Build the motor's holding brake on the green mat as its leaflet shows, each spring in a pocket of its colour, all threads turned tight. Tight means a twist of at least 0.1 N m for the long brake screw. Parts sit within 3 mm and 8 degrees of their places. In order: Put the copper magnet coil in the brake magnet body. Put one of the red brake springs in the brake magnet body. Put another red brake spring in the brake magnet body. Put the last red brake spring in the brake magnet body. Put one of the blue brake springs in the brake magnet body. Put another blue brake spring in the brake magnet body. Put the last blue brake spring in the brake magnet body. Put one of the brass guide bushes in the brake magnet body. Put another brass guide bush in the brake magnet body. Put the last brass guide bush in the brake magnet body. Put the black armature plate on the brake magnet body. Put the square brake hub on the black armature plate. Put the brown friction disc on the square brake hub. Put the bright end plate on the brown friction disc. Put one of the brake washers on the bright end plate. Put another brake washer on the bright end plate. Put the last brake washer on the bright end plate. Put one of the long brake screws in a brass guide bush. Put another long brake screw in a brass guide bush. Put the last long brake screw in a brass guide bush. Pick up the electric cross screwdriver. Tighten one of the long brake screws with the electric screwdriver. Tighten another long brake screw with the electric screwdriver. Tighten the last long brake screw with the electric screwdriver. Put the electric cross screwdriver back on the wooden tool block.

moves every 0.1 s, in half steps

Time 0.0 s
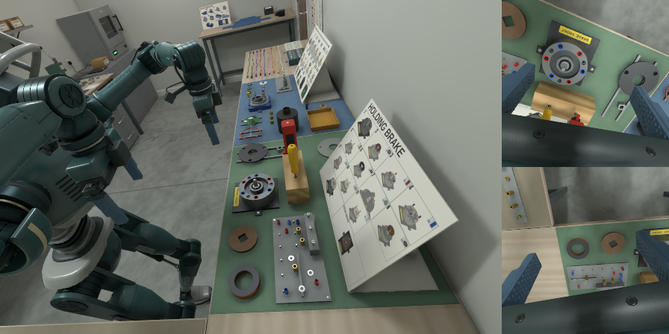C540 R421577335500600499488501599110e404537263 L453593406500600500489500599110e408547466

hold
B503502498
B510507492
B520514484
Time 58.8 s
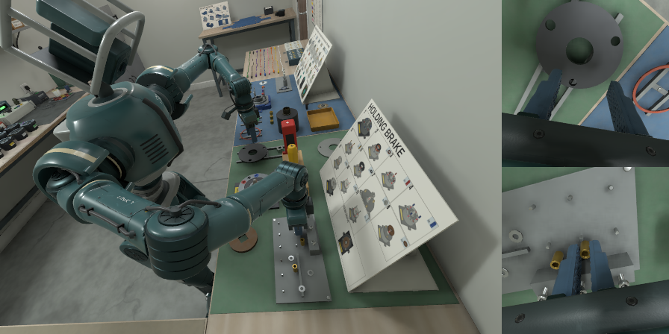C540 R503653354500600499504501600012e457571301 L472639461500600500470500595053e439571528

hold
hold
R500496500
R500488500
R500474500
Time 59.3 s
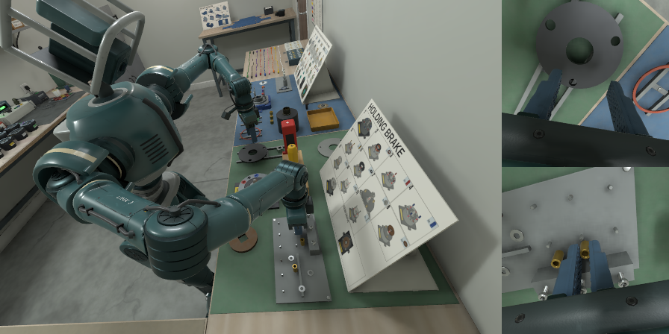C540 R503652354500600499504501600011e457570301 L472639461500600500470500595053e439571528

R498462504
R488456521
R476456542
R461464564e511472523
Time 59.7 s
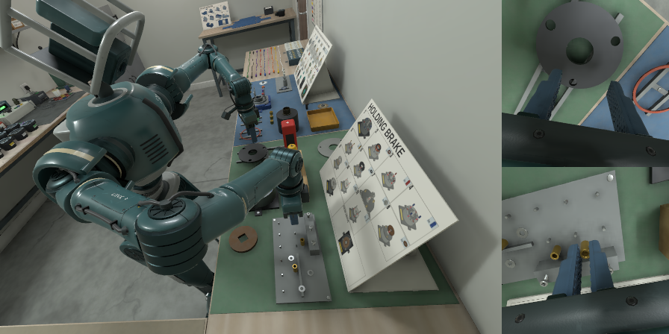C540 R501644357500600499504501600011e457566301 L472639461500600500470500595053e439571528

R452472579e520474538
R448476586
R448476586
R447478584
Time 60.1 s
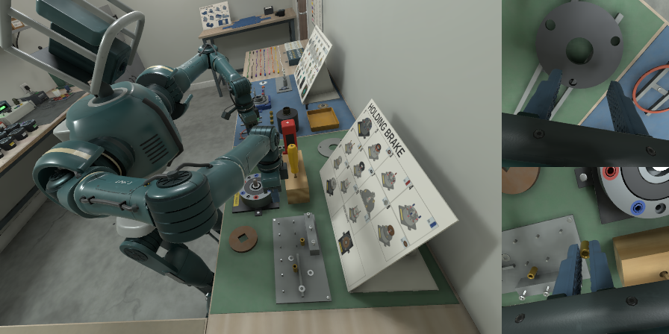C540 R489637376500600498504502600011e461561310 L472639461500600500470500595053e439571528

R448478586
R448478586
R449478584
R451478581e514484569
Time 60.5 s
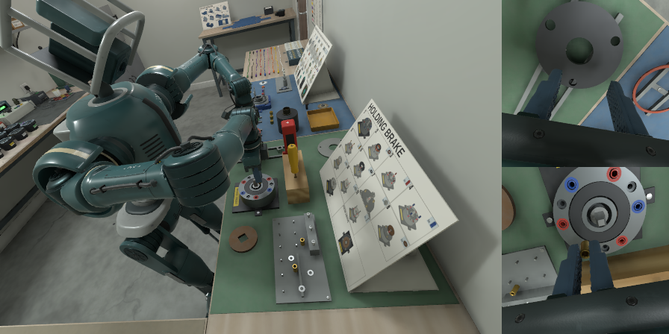C540 R478632395501600498504502600011e465558324 L472639461500600500470500595053e439571528

R454484578502500501500e511488565
R464502563e509498555
R474522545
R484538525
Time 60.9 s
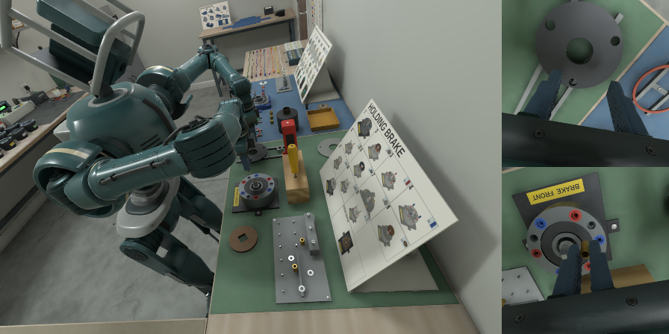C540 R469632409500600499504501600011e467557336 L472639461500600500470500595053e439571528

R490544511
R498536504
R500526500
hold
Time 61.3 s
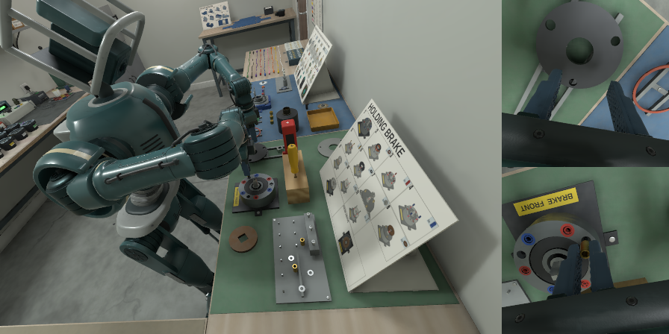C540 R468640410500600499504501600011e468562339 L472639461500600500470500595053e439571528

R500504500
hold
hold
R500504500
R501510503
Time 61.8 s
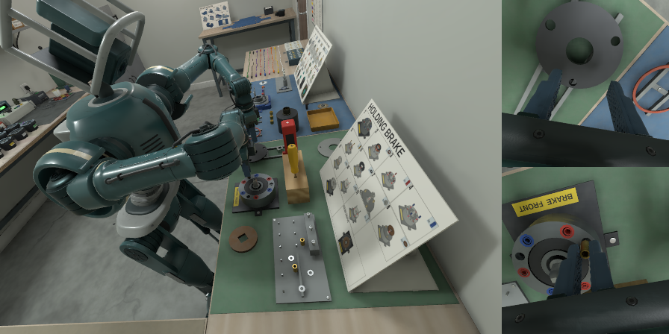C540 R468641410500600499504501600011e468562339 L472639461500600500470500595053e439571528

R501512503
R500508500
R501504498
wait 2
R501502498
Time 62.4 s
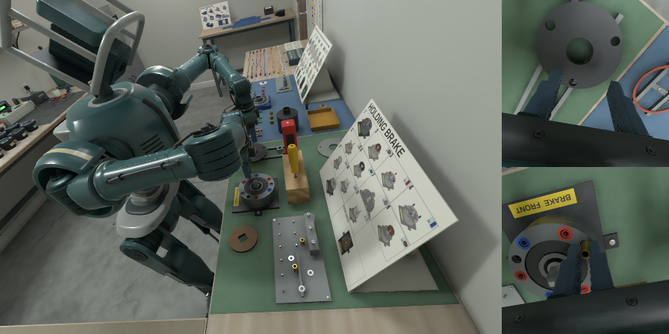C540 R468642410500600499504501600011e469563339 L472639461500600500470500595053e439571528

R501500498
hold
hold
hold
R500502500
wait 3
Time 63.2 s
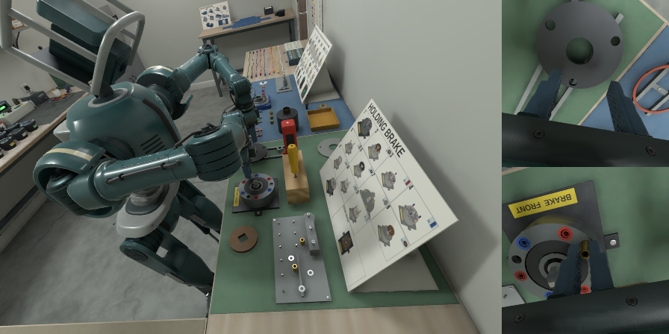C540 R468643410500600499504501600011e469563339 L472639461500600500470500595053e439571528

R500504500
R500506500
R500506500
R500504500500500500510
